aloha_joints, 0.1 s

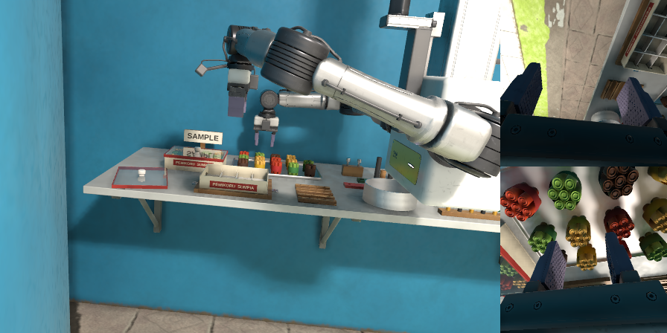R joints 90 85 -93 90 90 -87 96, 431 -608 106, 0 0 -100, -100 1 0, 51. L joints 108 4 -89 77 108 -96 74, 513 -71 286, 0 0 -100, 0 -100 0, 94. Torso joints 278. Base. Camera 443 997 407, 2 -97 -24, -100 -4 8
[1.894, 0.076, -1.557, 1.352, 1.878, -1.675, 1.295, 1.00, 1.569, 1.483, -1.618, 1.572, 1.566, -1.520, 1.675, 0.54, 0.278, 0.000, 0.000, 0.000]

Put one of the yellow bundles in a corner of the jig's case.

[1.894, 0.075, -1.557, 1.351, 1.878, -1.675, 1.294, 1.00, 1.543, 1.463, -1.618, 1.652, 1.558, -1.494, 1.775, 0.54, 0.278, 0.000, 0.000, 0.000]
